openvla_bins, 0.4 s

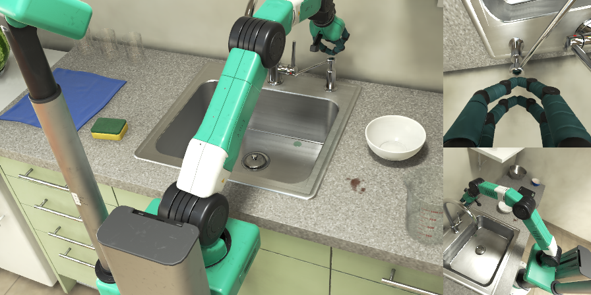R 330 -298 1585, 36 34 87, -84 -28 46, 0, tips 18 -4 145, 18 5 146, -18 4 145, -18 -5 145. Camera 1917, -11 -74 -66

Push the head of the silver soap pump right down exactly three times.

130 143 141 128 128 128 0 128 128 128 128 128 128 128 128 128 128 128 128
